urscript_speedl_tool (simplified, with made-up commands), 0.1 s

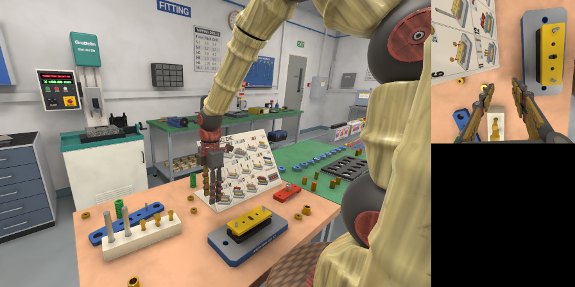R -14 386 623, 1 100 0, 57 -1 -82, 44. Base. Camera 496, 0 29 96, 100 -1 0

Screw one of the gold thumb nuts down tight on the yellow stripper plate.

speedl(in_tool([-0.086, -0.177, 0.048, -0.03, -0.01, 0.03]), a=5)
rq_move(173)
set_base([0.000, 0.000, 0.00])
